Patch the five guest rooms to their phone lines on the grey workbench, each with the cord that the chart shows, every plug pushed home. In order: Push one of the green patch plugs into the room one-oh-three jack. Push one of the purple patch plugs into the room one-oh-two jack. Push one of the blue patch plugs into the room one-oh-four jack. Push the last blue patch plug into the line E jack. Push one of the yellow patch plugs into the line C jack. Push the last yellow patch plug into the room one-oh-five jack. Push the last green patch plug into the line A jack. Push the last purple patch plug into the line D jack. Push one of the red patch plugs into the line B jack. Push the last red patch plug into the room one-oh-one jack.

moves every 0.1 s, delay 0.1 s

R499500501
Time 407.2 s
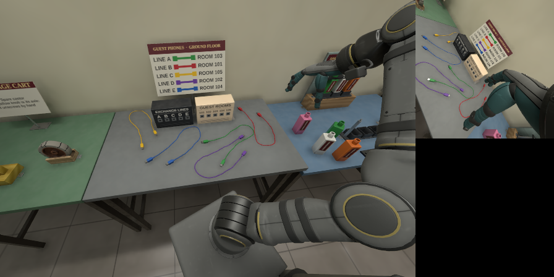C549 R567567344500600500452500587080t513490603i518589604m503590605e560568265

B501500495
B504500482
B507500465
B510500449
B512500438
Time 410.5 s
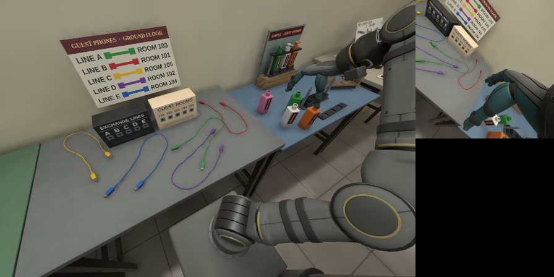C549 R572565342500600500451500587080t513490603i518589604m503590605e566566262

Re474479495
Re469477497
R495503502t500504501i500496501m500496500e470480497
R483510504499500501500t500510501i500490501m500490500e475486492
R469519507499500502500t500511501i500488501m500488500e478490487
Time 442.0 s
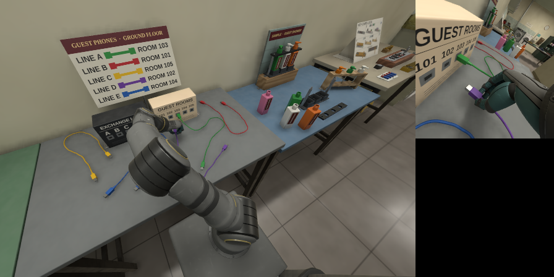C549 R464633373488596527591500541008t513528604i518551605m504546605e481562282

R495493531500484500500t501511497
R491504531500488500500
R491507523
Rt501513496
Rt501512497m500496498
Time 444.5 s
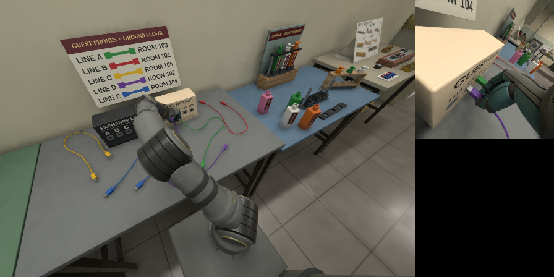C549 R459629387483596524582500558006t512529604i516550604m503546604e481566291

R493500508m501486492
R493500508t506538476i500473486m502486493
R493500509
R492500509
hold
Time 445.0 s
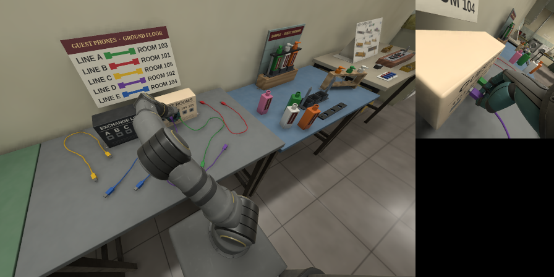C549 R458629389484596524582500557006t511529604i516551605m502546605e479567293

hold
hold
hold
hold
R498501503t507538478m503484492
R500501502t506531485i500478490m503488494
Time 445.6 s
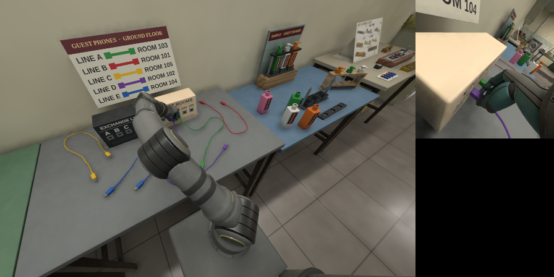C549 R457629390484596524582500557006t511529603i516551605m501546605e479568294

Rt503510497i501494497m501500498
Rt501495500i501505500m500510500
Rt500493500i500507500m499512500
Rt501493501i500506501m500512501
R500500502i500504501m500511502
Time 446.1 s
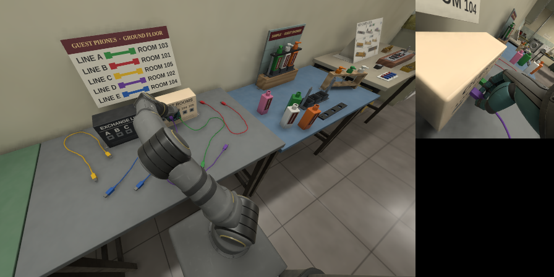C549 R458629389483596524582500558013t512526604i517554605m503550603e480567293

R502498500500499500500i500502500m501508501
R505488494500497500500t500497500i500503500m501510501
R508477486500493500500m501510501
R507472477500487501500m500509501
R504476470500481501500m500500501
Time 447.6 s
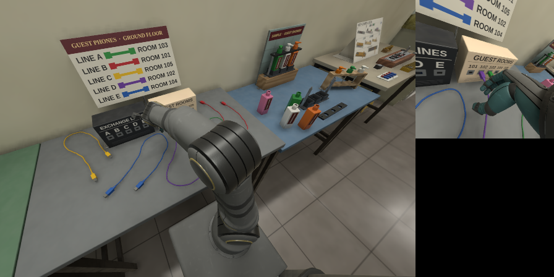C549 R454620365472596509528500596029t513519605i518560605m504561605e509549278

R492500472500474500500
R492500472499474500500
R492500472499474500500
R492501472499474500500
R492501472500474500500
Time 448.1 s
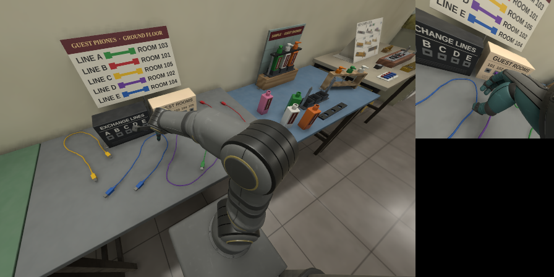C549 R451621352471596497490500599029t513519605i518560605m504561605e523548277

R492501472500474500500e526503508
R492500472500474500500
R492501472499474500500
R491502471499474500500
R491503471499474500500
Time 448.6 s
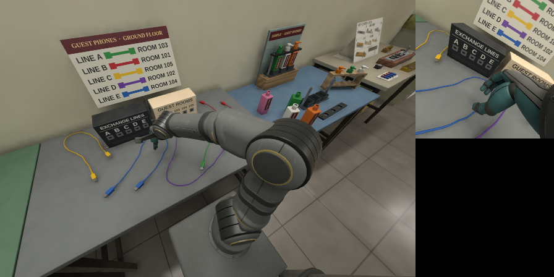C549 R448621342473596488459500591029t513519605i518560605m504561605e531549280

R491505470500474500500
R491507469500474500500
R490511466500474500500
R489515464499475500500
R489520464499477500500
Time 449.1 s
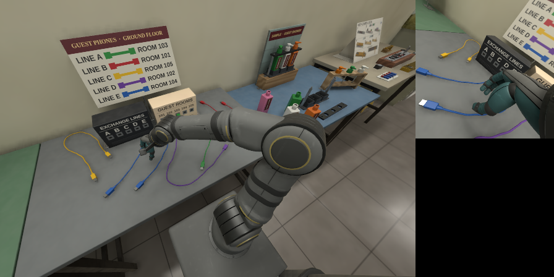C549 R444623329479596480430500572029t513519605i518560605m504561605e539552287

R490523467499481500500
R493518476500487500500
R496511486
hold
hold
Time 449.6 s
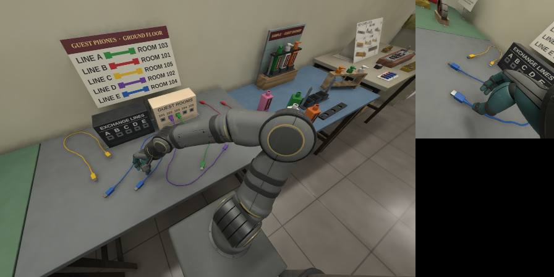C549 R441630317485596475415500553029t513519605i518560605m504561605e539554294

hold
R500500501
hold
R499501500t500502500i500498500m500498500
R494508493t500505499i500496499m500498499
R489517486500499500500t500502500i500498500m500498500
R488524484
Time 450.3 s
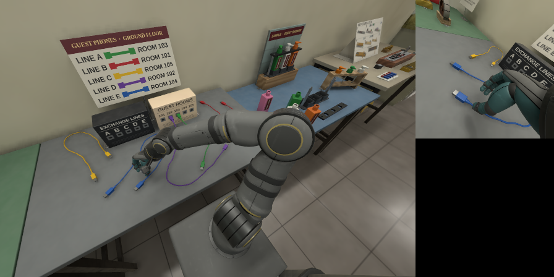C549 R440632316485596475415500553024t513521604i517558605m504559605e537553294

R490527487
R495525493
R498521496
R500514499
R500508500
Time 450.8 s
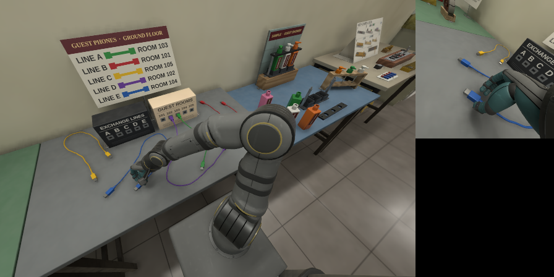C549 R437641312485596475415500552025t513521605i518558605m504558605e529552295

hold
Rt500503500i500497500m500497500
Rt500505500i500494500m500496500
hold
Rt500505500i500494500m500496501
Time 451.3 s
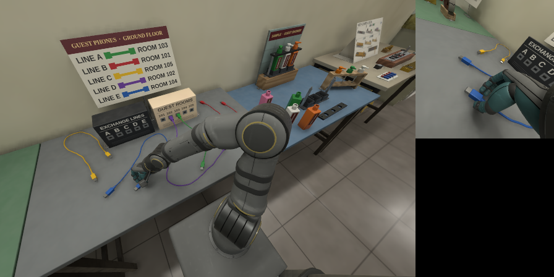C549 R436642312485596475415500552021t513523605i517556606m504556605e528552295

Rt500505500i500494500m500496501
Rt500505500i500494500
Rt500500499i500499499m499495500
Rt500499499m499495500
Rm500495500
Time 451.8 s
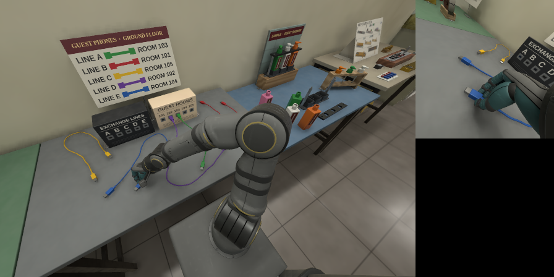C549 R436642312485596475415500552012t513526605i518551606m504551605e528552295

Rm500496501
Rm500501500
Rt501508498i500496499m500500499
Rt501515496i500492498m500498499
Rt502518494i499489496m500496498
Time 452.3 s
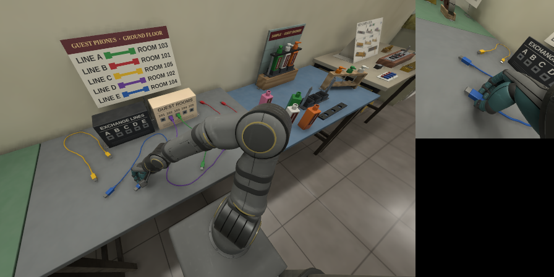C549 R436643312485596475415500552010t513526604i518550605m504548604e528552295

hold
Ri499489496m500495498
Rt501515495
hold
hold
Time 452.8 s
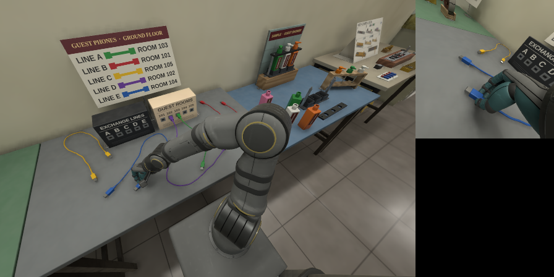C549 R437643312485596475415500552008t513528604i517550605m503547604e528552295

R503489504499503500500
R506477509499507500500
R510464516499513500500t501513496i500490497m501496499
R514459522500518500500t501510497i500492497m501497499e522495470
R517463527500522500500e518495469
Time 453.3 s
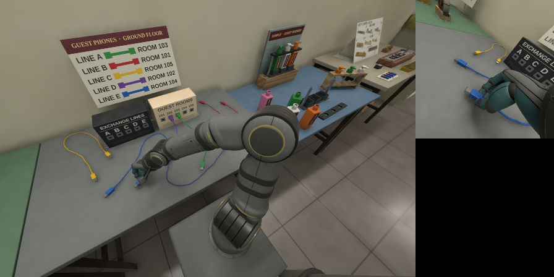C549 R438637314483596476418500557008t513527604i517550605m503547605e532552291

R519471531500525500500t501512496i499491496m500496498e512496470
R520480533500526500500t501511497i500493498e505496472
R521488534500527500500e498496475
R521493534500527500500m500497499
R521497534500527500500i499492497
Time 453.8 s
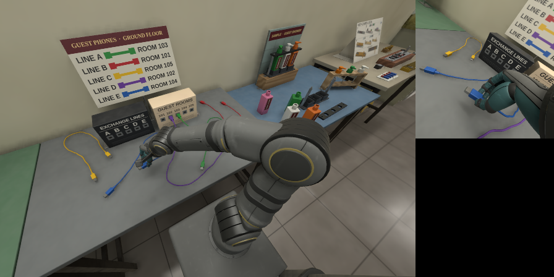C549 R445626325476595482440500580009t513527604i518550605m504547605e536550280

R521499535500526500500
R521500535500526500500
R521500535500526500500
R521500535500527500500
R521500534501527500500
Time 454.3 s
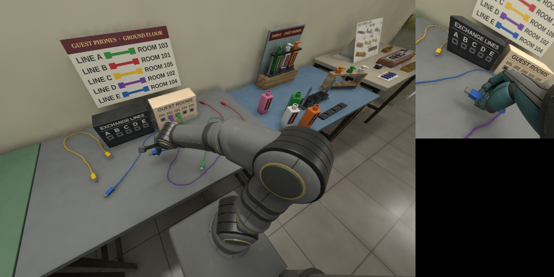C549 R454625340471595492475501597009t513527604i517550605m504547605e530548274

R520500534501527500500
R520500535501527500500
R520500535500526500500
R520500535500526500500
R521500534500526499500
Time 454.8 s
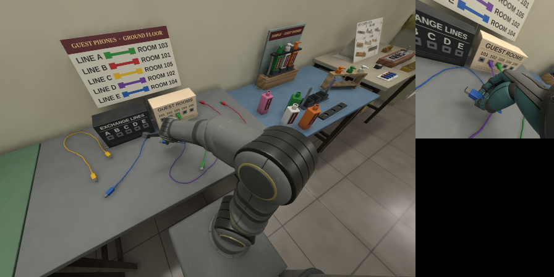C549 R461625352470595502508500600009t513527604i517550605m504547605e524548274

R520500534500527499500
R521500535500527500500
R520500535500527500500
R520500535501526500500
R520500534501526500500
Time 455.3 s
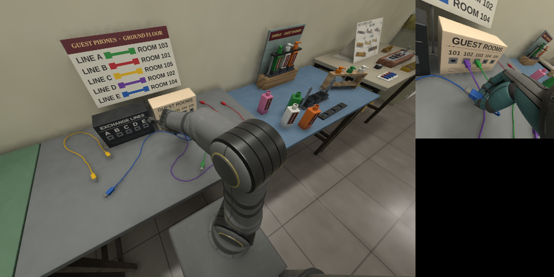C549 R469625366473596512542501591009t513527604i517550605m504547605e515548278

R520500534501526500500
R520500535500527500500
R518500536500527500500
R514503537500526500500e463518525
R510505538500524500500t501513496i500491497m500496498
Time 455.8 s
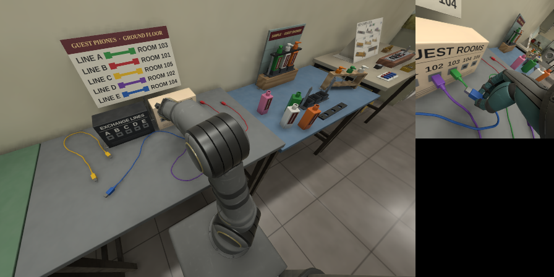C549 R477626379479596521572500570009t513527604i517550605m504547605e504551286

R502508538500521500500t501515495i500490496
R496510534500516500500t502516495i500489496m500495498
R494509524501510500500
hold
R498502505
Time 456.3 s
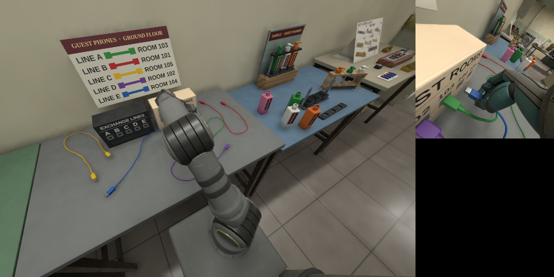C549 R478629394486596526588500547008t513527604i519549605m503547605e491562298

Rt501513496i498491497m500496498
Rt501510497i498493497
hold
hold
Ri500492497m501497499
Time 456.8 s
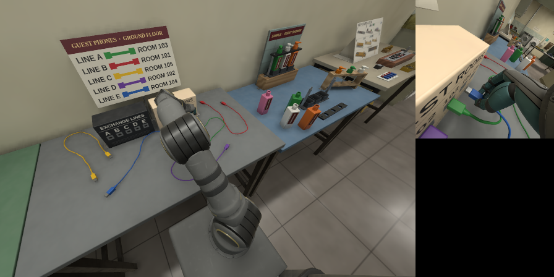C549 R478629394486595526588500547009t513527604i517550605m503547605e491562298

hold
R501500503
R501501505
R500501506
R498500506
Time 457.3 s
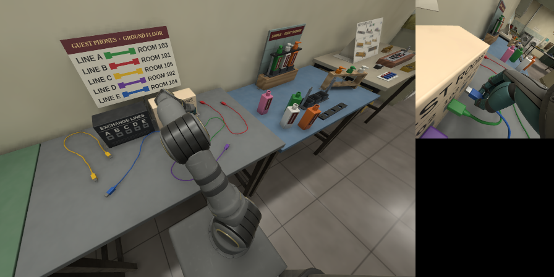C549 R478629395486595526588500547009t513527604i518550605m504547605e490562299

R498500506
R497500506
hold
hold
R499500502500500500500t501512496i500491497m500496498
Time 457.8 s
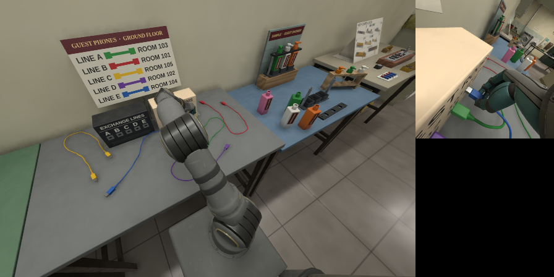C549 R477629397486595526588500547009t512527604i517550605m504547605e490564300

Rt501514495i500490496
Rt502516494i500489496m500495497
Ri499489496
Rt503519493i499487495m500494497
R498500503t504530485i498479490m501489495
R497499504t506537479i498474486m501487493
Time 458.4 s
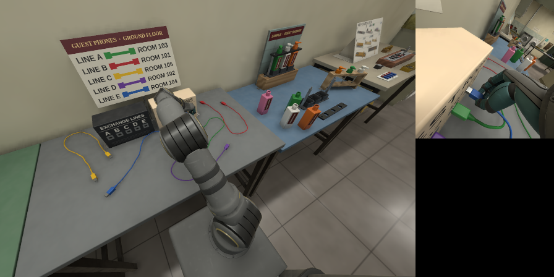C549 R477629397486596526589500546008t512528604i518550605m503547604e489564300

R495499505t506537478
R492499507t506537478i498474485m499485492
R491499508
R490499509
R490499509
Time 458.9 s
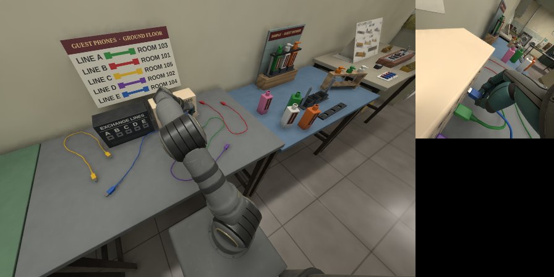C549 R476629398487596526589500546007t513528604i518549605m504546604e488565302

R490500510t506538477i498474486m500487494
hold
hold
Rt508539476i498472485m503485493
R494501504
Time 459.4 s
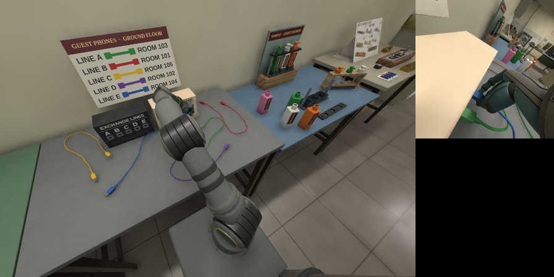C549 R475629400487596526589500546006t510529604i518550605m501547605e488567303

hold
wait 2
R492501507
R492501508
hold
hold
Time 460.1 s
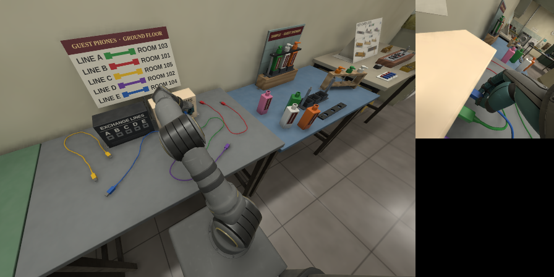C549 R475629404488596525589500545007t513529604i518550605m504547606e488567308

hold
R496501505t504531485i498478490m500488494
R499501502t501512496i499492497m500496498
R500501501t500499500i500501500m500501500
R500501501t500499500
Rt500499500i500502500m500502501
Rt500499500i500502500m501503501
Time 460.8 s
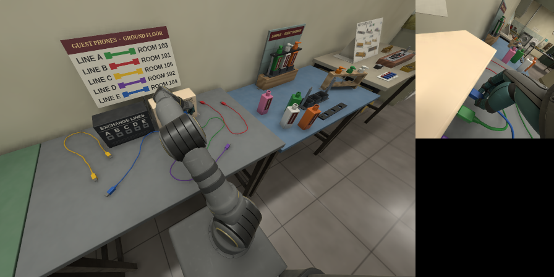C549 R475629399486596526589500546011t513526604i518552606m504548605e489565302

Rt500496499i500505499m501509500
Rt500494500i500506500m500511500
Rt500496500i500504500m500512500
R501498499m499505500
R504486492500497500500t500497500i500503500m499503500
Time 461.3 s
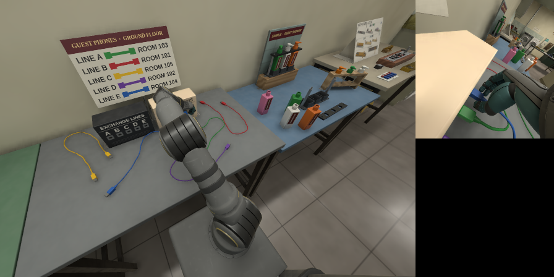C549 R475629399486595526588500547023t513522604i518557605m504558605e489565302

R505475484500494500500
R500471474500487500500
R492476467500481500500
R483485464500476500500
R478493464499474500500
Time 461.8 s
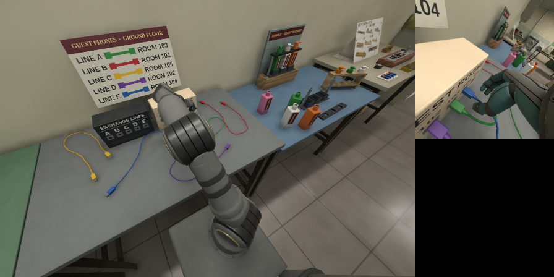C549 R475621391483595524581500559028t512519604i518560605m503561605e496556292

R476498465499473500500
R475500466499473500500
R474501466500473500500
R473501466500473500500
R474501466500473500500
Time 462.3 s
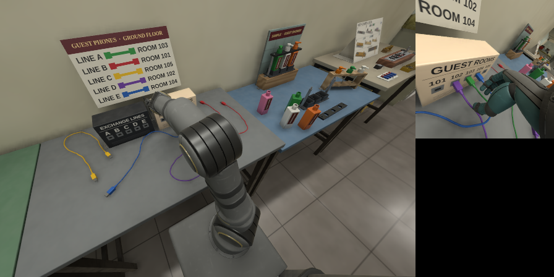C549 R466620378476595517558500581028t512519604i518560605m503561605e504551285

R474500466500473500500
R474500467499474500500
R474500467499473500500
R474501467499473500500
R474501467500473500500
